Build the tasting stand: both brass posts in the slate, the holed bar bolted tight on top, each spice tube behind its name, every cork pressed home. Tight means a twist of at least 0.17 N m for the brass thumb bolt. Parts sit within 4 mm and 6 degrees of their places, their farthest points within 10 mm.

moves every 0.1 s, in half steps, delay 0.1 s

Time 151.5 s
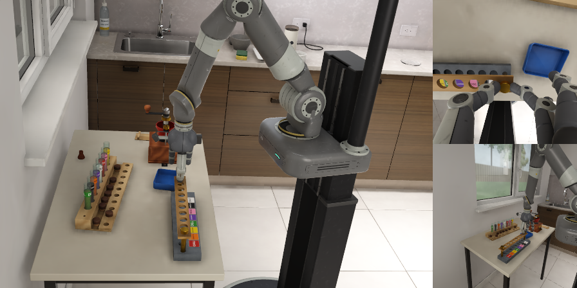C527 R490738653500600500496500600017t500479676i530595676m500519678r470596676e526580630

R503498503500524500500
R503498503500518500500
hold
hold
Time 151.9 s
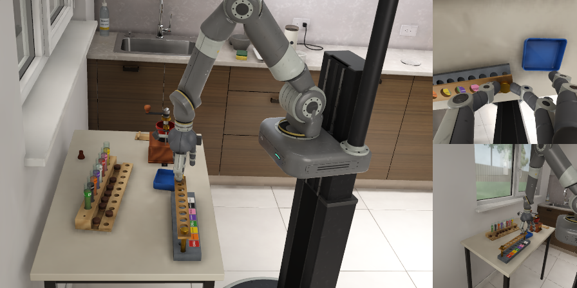C527 R490738653500600500511500599017t500479676i530595676m500519678r470596676e526580628

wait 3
Rt500513495m500479492
Rt500501500m500499500
Rt500499500m500501500
Rt500498500m500503500
Rt500497499m500503499
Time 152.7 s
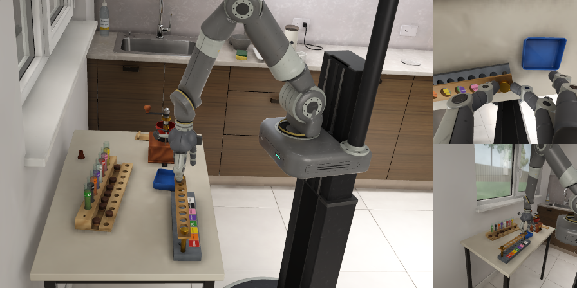C527 R490738653500600500511500599022t500476676i530595676m500521678r470596676e526580628

Rt500495499i500509496m500505500r500508496
Rt500495499i500519490r500517490
Rt500497500i500520488r500517490
Ri500516489r500516489
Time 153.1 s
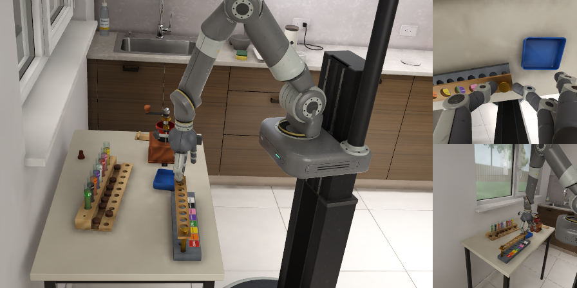C527 R490738654500600500512500599031t500472675i530608670m500526678r470607670e526580628

Ri500512491r500513490
Ri500508493r500510492
Ri500505496
Ri500502498r500503497
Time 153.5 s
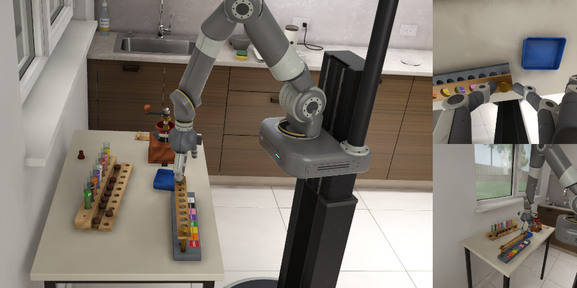C527 R490738653500600500512500599032t500471676i530622660m500526678r470623659e526580628

Ri500504496
Ri500503497
R493492501i500504497
R483476501502498499500
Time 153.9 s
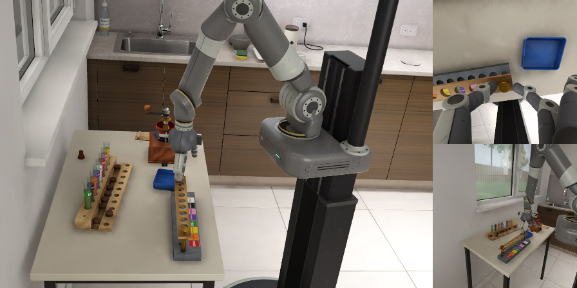C527 R490738653500600500512500599032t500471676i530622660m500526678r470624657e526580628

R463464502502486499500i500502498
R439464505502466499500
R420470507503448500500
R417478507503440500500
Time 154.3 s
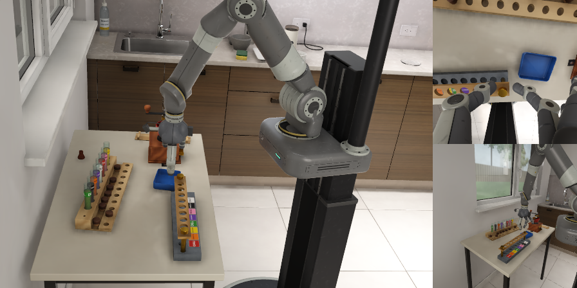C527 R480730654500600501494499600032t500471676i530625657m500526678r470624657e528579626

R419482506501438502500
R417484507501436502500
R417488507501436502500
R417490507503438503500
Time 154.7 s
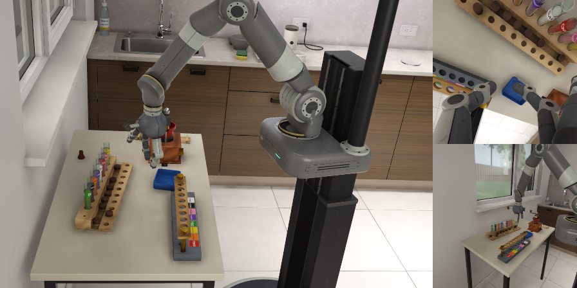C527 R461726656499600502447497585032t500471676i530625657m500526678r470624657e523582629

R417490507503438503500
R417490507503436503500
R416494508500436503500
R416494508500438503500
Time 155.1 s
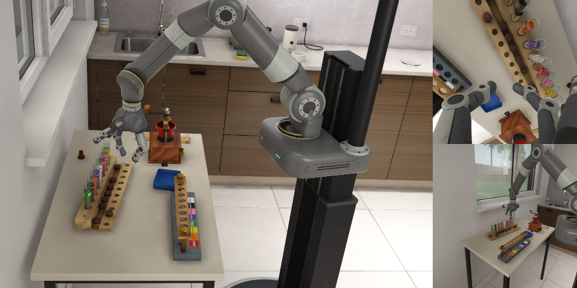C527 R442724658496600503413495549032t500471676i530625657m500526678r470624657e516588635

R416496508501442504500
R414500507501446504500
R426508505500460503500
R449516504500480503500
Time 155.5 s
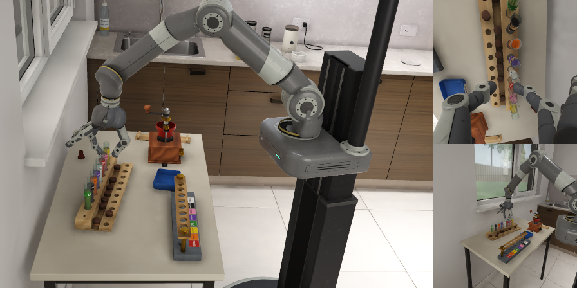C527 R424724659494600501401494508032t500471676i530625657m500526678r470624657e508596642

R471514503500494503500
hold
hold
hold
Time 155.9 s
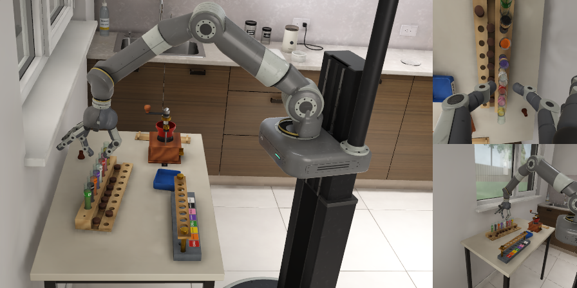C527 R418726660493600500400493503032t500471676i530625657m500526678r470624657e503602644

R502514499
R503526497500498500500
R503530497
R500526500t500504500m500496500
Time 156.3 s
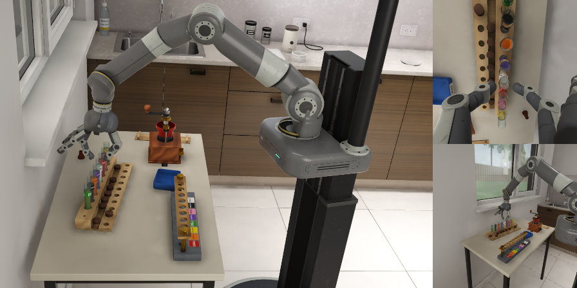C527 R418730659493600500400493502032t500471676i530625657m500526678r470624657e502603644

R500522500t500511500m500490500
R500518500t500503499i500499501m500495498r500499501
Rt500502500i500499500m500497500r500501500
Rt500502500m500496499r500500501
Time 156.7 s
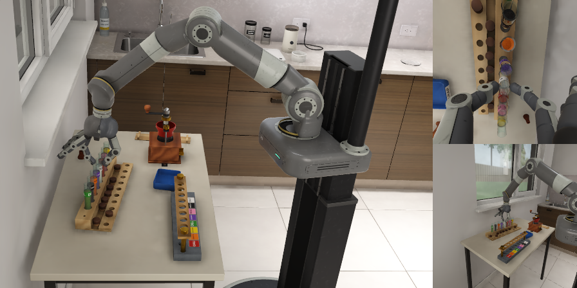C527 R418735659493600500400493502021t500476675i530624657m500520677r470624657e501606645

Rt500507498i500495504m500489497r500495505
Rt500511496i500495504m500483494r500493506
Rt500512496i500493506m500483494r500490508
Ri500492506r500491507
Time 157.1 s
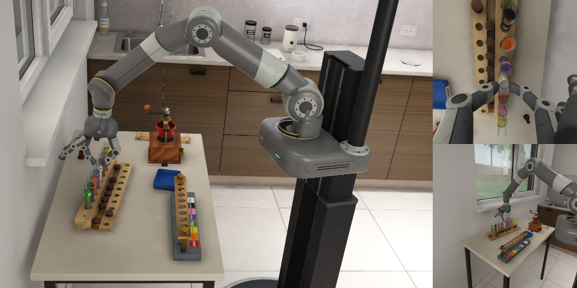C527 R418735659493600500400493502017t500478675i530618662m500518678r470616665e501606645

R500496500i500492506r500494504
R500480500i500492505r500497502
R500460500i500492505
R502440499i500492505r500502499
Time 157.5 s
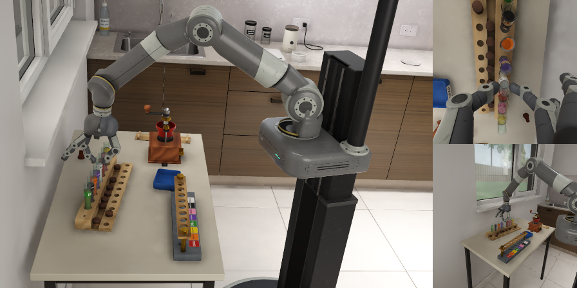C527 R418732659493600500400493502017t500478675i530610668m500518678r470606672e501605645

R506428498i500492505
R519414497i500492504
R536408493499498498500i500492504
R561420488499496498500
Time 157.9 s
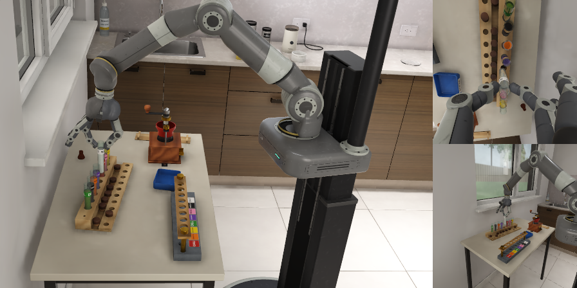C527 R421715659493600500400493502017t500478675i530600673m500519678r470608670e508596644

R581440484500496500500i500496502
R595462480500496500500
R603480479500494497500
R604494481500494497500
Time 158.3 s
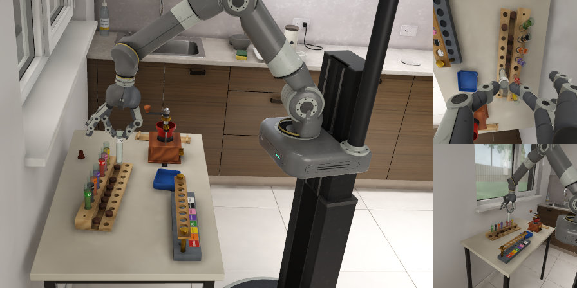C527 R440703655492600500400492499017t500478675i530595676m500519678r470608670e524580643

R604504481500494497500
R605510479
R605514479500496497500
R603516479500494497500
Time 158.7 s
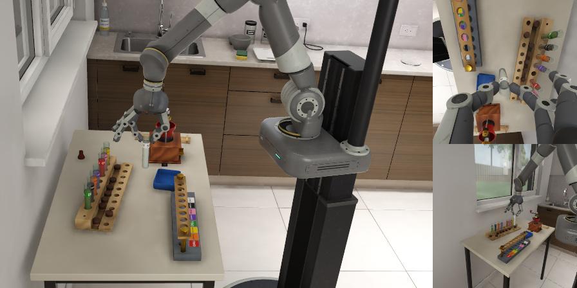C527 R463704650492600500400492495017t500478675i530595676m500519678r470608670e540570642

R601518480499494498500
R597520482499496498500
R585524483500496497500
R558526488
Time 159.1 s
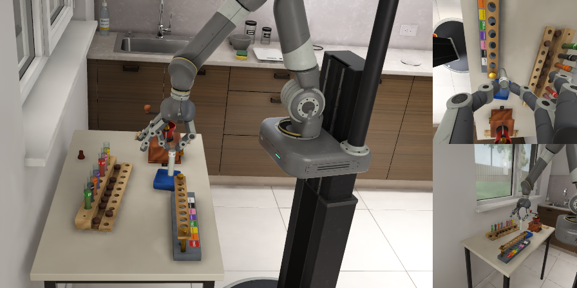C527 R485708646492600499401492491017t500478675i530595676m500519678r470608670e553565642

R533524493
R513512497
hold
hold
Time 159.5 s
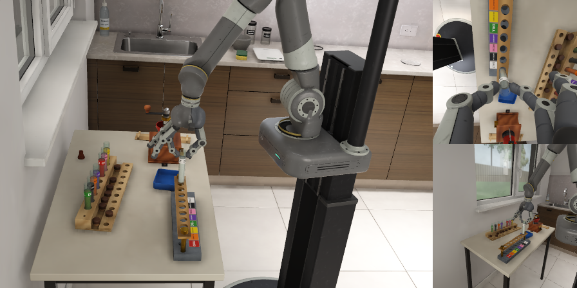C527 R491712645493600499401493490017t500478675i530595676m500519678r470608670e555564642

R500500500
hold
R499502498
R499504498500500503500
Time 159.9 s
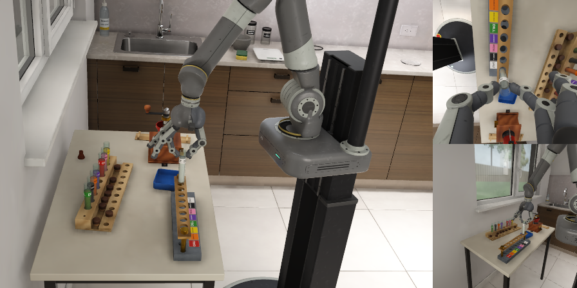C527 R491712645493600499401493490017t500478675i530595676m500519678r470608670e555564642

R499508498
R502514499
R500526500
R500536500
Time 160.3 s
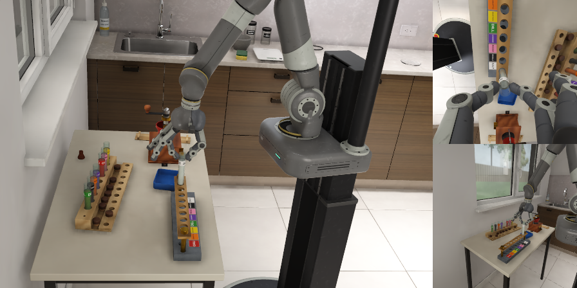C527 R491715644492600499401492490017t500478675i530595676m500519678r470608670e553565642

R500544500
R501550502
R500546500
R500538500
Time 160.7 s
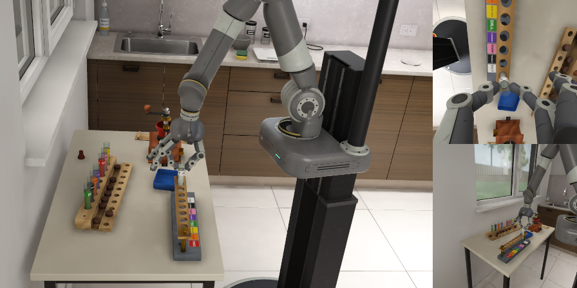C527 R491725644493600499401492490017t500478675i530595676m500519678r470608670e544568641

R500528500
R502520499
R500514500
R501510502
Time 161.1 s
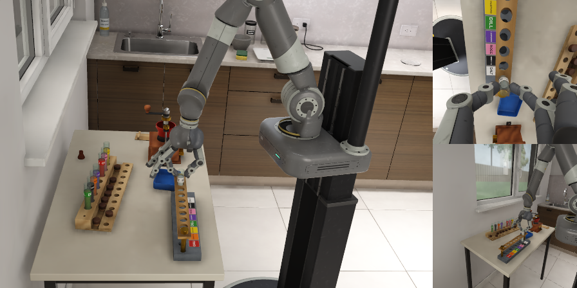C527 R491731644492600499401492490017t500478675i530595676m500519678r470608670e537572642

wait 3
Rt500505498m500491497
R500500500t500499500m500499500
Rt500498500m500501500
Rt500498500m500503500
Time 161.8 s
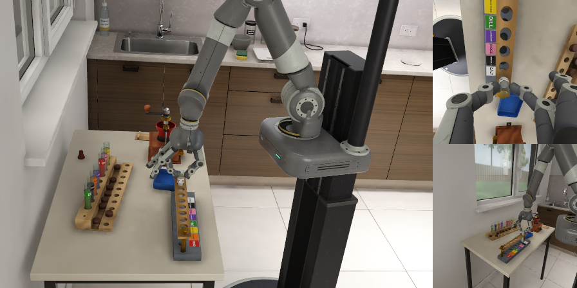C527 R491732644492600499401492490019t500477675i530595676m500520678r470608670e536572642

Rt500497500m500504500
Rt500495500i500508496m500506500r500505497
Rt500496500i500519490r500508494
Ri500520488
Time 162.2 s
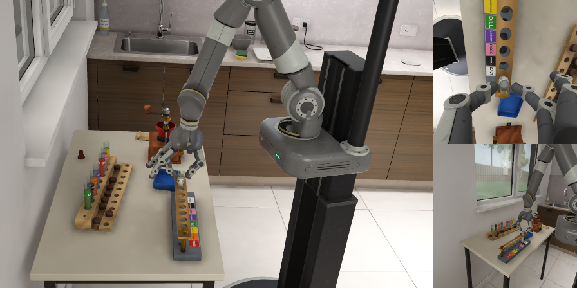C527 R491732644492600499401492490028t500473675i530600674m500525678r470611668e536572642

R500494500i500517488
R497478500i500512491r500512490
R490460498i500508494
R471442493500502500500i500504496
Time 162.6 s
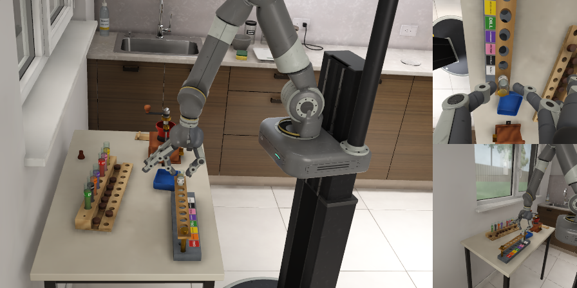C527 R491729644492600499401492490032t500471675i530622659m500526678r470617663e538571642

R447436487
R423450483502504499500i500502498r500504496
R410470479502506499500
R403486477500504500500r500504496
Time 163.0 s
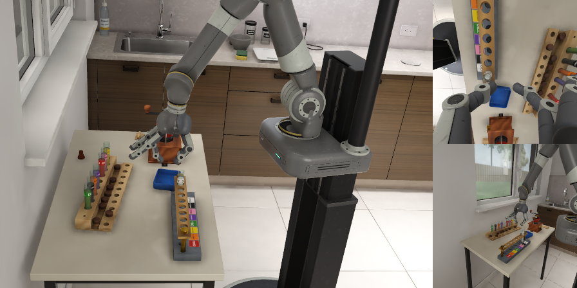C527 R478717641492600500401492493032t500471675i530621660m500527678r470622660e543569639

R400496477500504500500
R400504477500506500500
R401510476498506501500
R403514477498504501500i500503497
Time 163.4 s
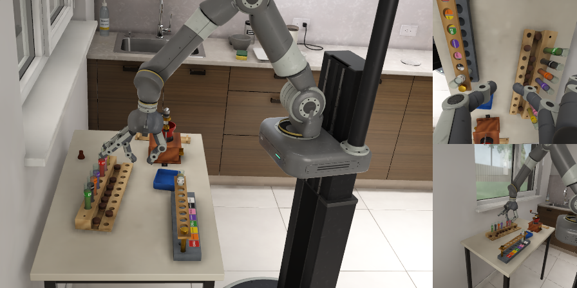C527 R455716636493600500400493497032t500471675i530623659m500527678r470622660e531576635

R404516479500504503500e438550476
R404518479500506503500
R404518476498506501500
R408522481500504500500
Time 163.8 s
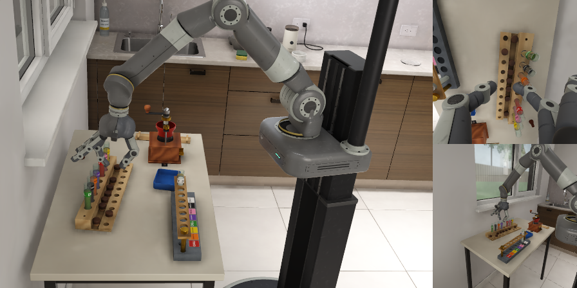C527 R434720631494600500400494501032t500471675i530622659m500527678r470622660e517587631

R419526484500502503500
R444528487500502503500
R468522493
R485512497
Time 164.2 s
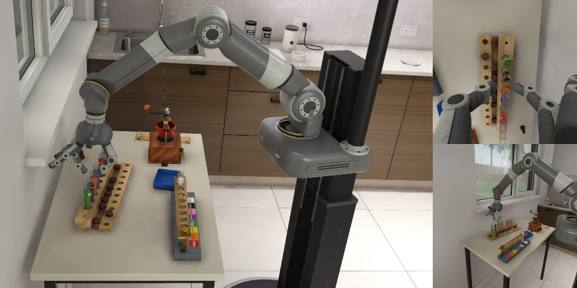C527 R419726628494600500400494503032t500471675i530622659m500527678r470622660e506601628

hold
hold
hold
hold
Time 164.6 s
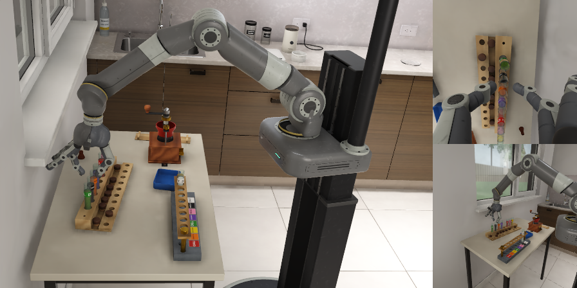C527 R417727628493600500400493503032t500471675i530622659m500527678r470622660e504603628

R501512502
R501522502
R501526502
R500526500t500503500i500502498m500496500r500503497
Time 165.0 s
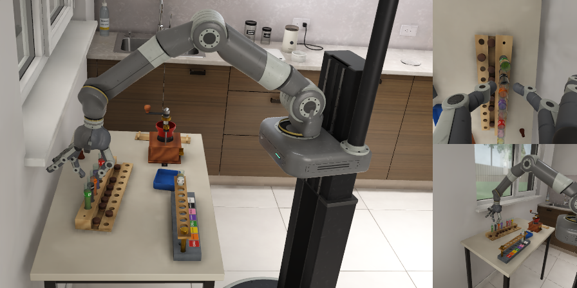C527 R418730628493600500400493503032t500471675i530622659m500527678r470622660e503604628

R500522500t500510500m500489500
R500516500t500502500i500502498m500495499r500502498
R500508500t500501500i500503497m500498500r500504497
Rt500502500m500496499
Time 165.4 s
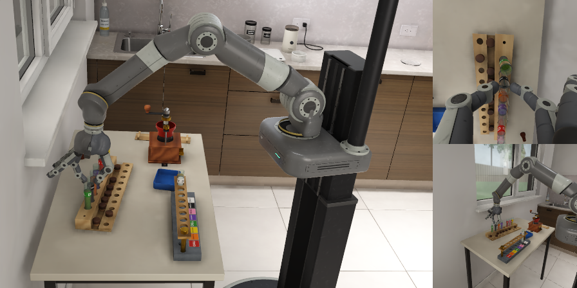C527 R418734628493600500400493503022t500475676i530621660m500521678r470621660e502606628

Rt500507498i500501499m500489497r500500499
Rt500511497i500497503m500483494r500494505
Rt500511496i500493505m500483493r500492506
Rt500512496i500492506r500492506
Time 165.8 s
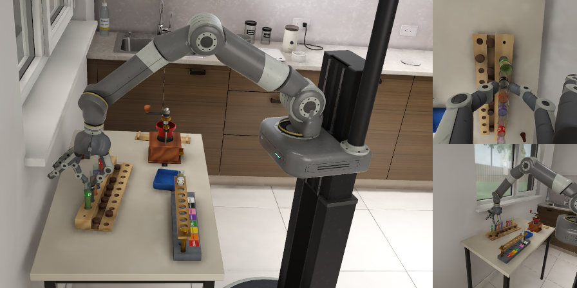C527 R418734628493600500400493503018t500477676i530618663m500518678r470620661e502606628

R500496500i500492506r500492506
R500480500i500492505r500492505
R500462500i500494504r500492505
R503444500r500492505
